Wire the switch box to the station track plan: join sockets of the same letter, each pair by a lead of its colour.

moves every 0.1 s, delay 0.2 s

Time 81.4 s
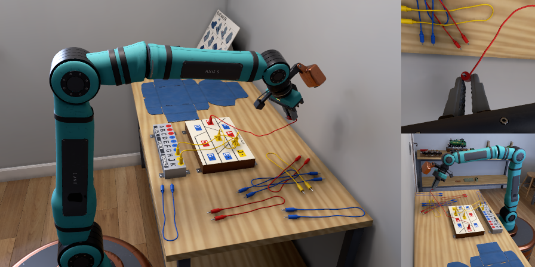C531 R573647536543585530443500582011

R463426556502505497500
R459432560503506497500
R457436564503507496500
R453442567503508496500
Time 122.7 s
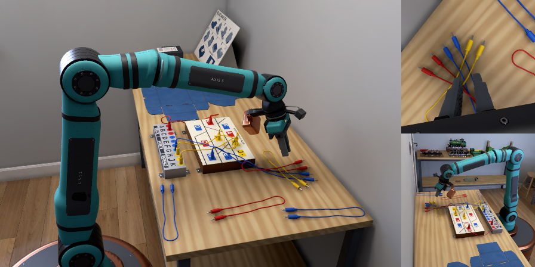C531 R568674516531594486459500409018

R522515495499487493500
R514511497
R507506498
hold
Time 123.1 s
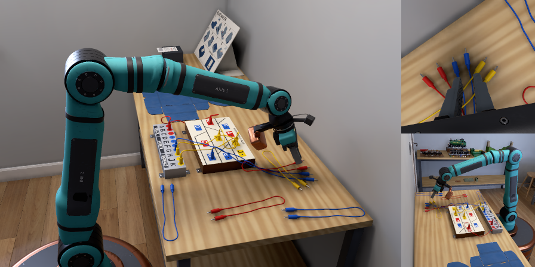C531 R579681514544589493485499401018

hold
hold
hold
R503507500500502500500
R507515500500505501500
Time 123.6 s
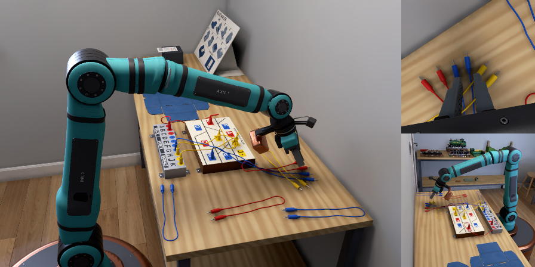C531 R580682513546589493487500401018

R513526500500507501500
R516532499500507501500
R516533498500505500500
R515530498
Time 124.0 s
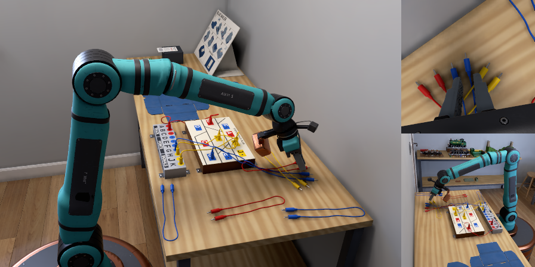C531 R583687513545589491482500402018

R511523498
R508517498
hold
hold
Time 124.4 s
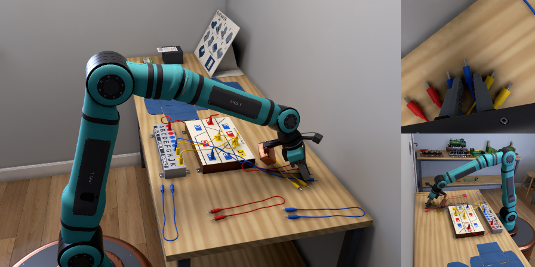C531 R587695512544589490479499402018

hold
R499499500500500500482
hold
hold
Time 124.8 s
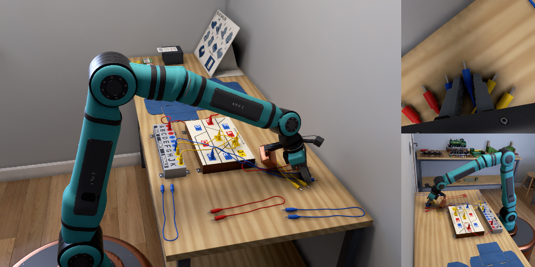C531 R589698512544589490479500402017

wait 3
R499491499
R499482495
R497470483
R493463469501501500500
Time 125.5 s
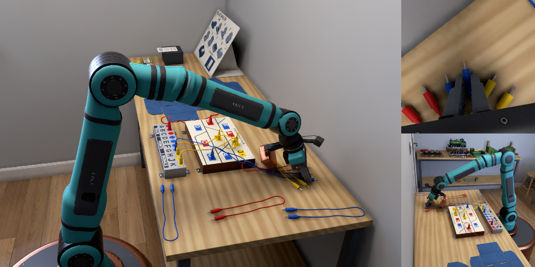C531 R589698512544589490479500402011

R485462450501504502500
R477466437501509504500
R466472436502517508500
R457476443504525512500
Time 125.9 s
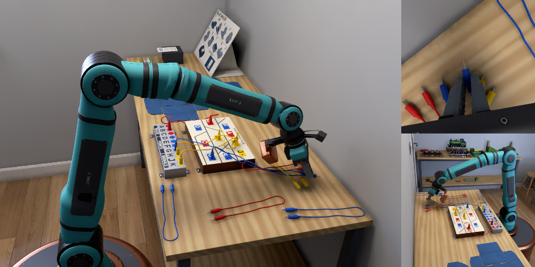C531 R587690506544589490478500402011

R450478460506532515500
R447478476508536517500
R447477493510538517500
R450477505512539516500
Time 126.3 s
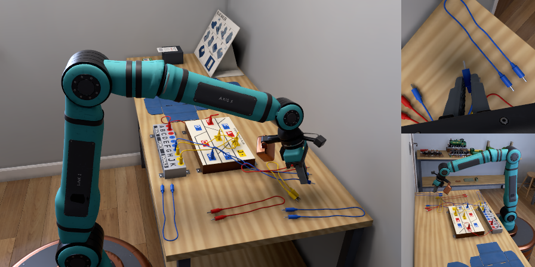C531 R575681486532594486457501410011

R455478515514540515500
R459478521516540514500
R462479525517540512500
R464480528518540510500
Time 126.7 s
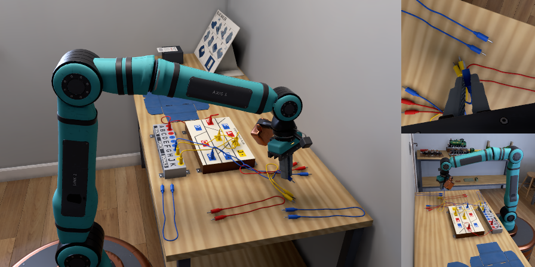C531 R560674486511599489425501434011

R466481529519540508500
R467482531520539506500
R468483532521539503500
R469484534521539501500
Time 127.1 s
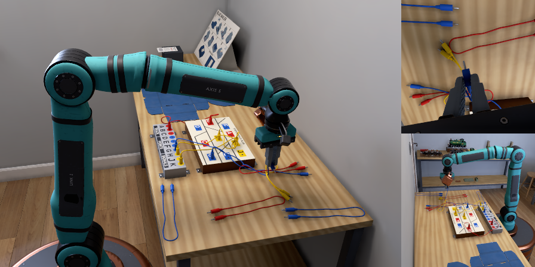C531 R549668494499600506404500471011

R469485535521539498500
R468486537521539496500
R467487539520539494500
R466489541519539492500
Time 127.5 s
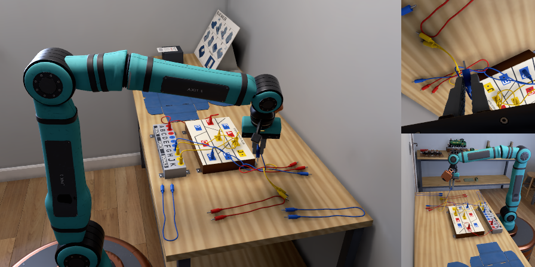C531 R541664503502597525400500508011

R465492546518538491500
R464496549517536489500
R467505548514532489500
R472516543511526490500
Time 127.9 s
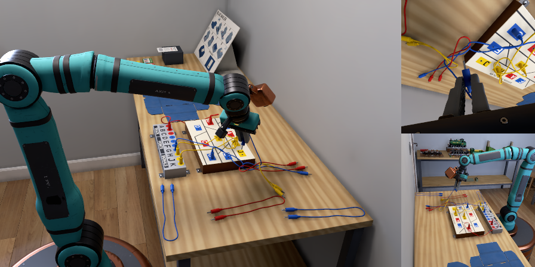C531 R532661515522589539412501548011

R483531533508518492500
R493542522505512495500
R501544511
R504539504
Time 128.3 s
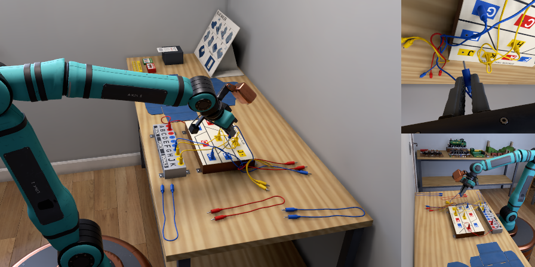C531 R522664531547579540435500576011

R504527500
R502517499
hold
hold
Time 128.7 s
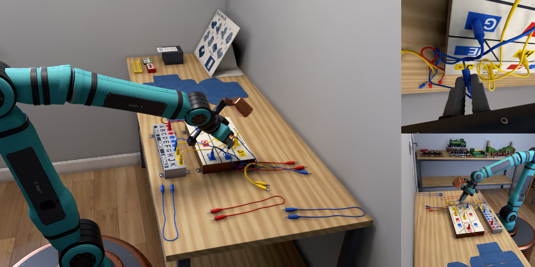C531 R523677533551577539439500580011

hold
hold
hold
hold
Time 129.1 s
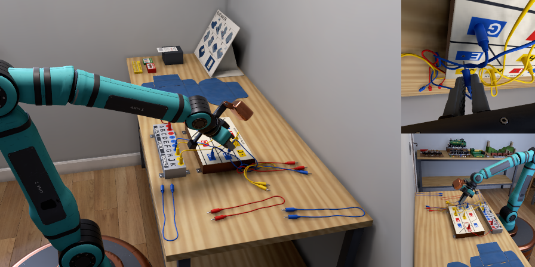C531 R523679533551577539439500580011

hold
hold
hold
hold
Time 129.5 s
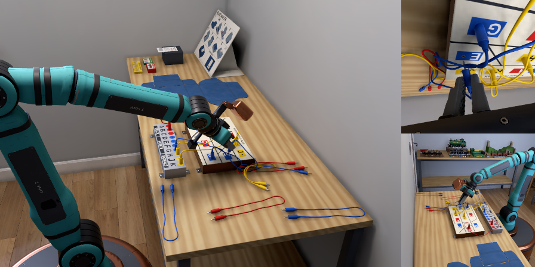C531 R523679533551577539439500580011

hold
hold
R500504501500500499500
R501508501
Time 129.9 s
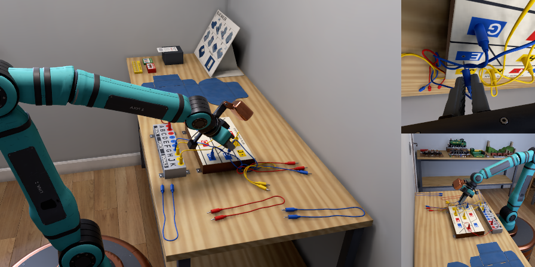C531 R523679533551577539439500580011

R502510502
R503508502
R502505502
R502503502
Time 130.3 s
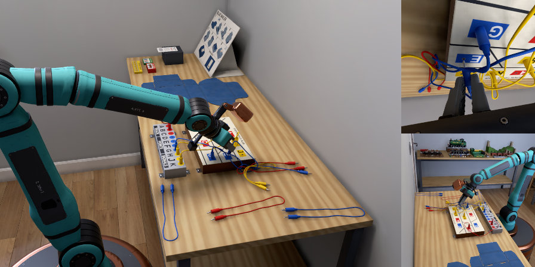C531 R524681534551577539439500580011

R500503501
R500504500
R498504499
R496503497
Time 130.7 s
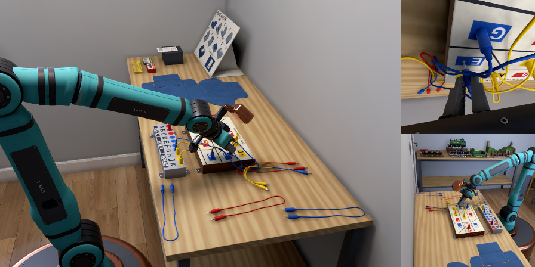C531 R524683534551577539439501580011

R495503496
R493504495
R493503495
R493504495
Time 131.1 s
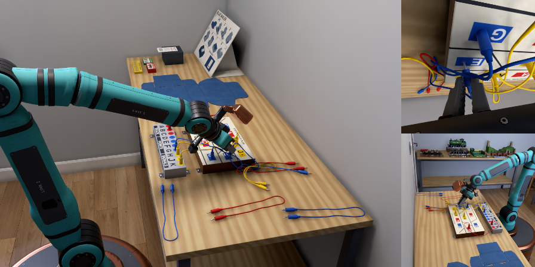C531 R524683534552576539440501580011

R494504495
R494504496
R495504497
R496505498
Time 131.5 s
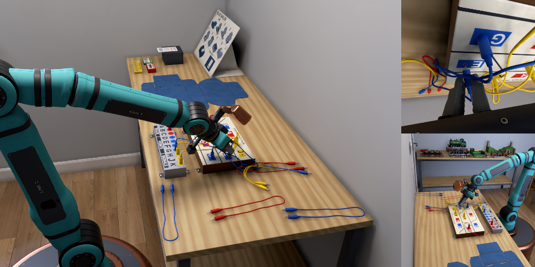C531 R523683533552576539439501580012

R498507499
R498510499
R499513499
R499516499
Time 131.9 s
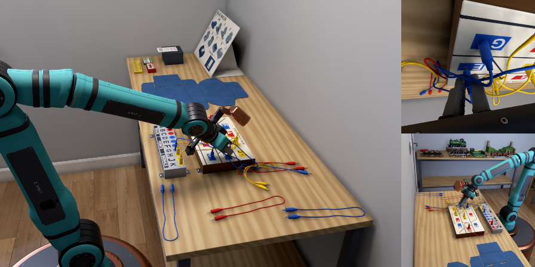C531 R522684532552576539440501580011

R500517500
R501515500
R501512501
hold
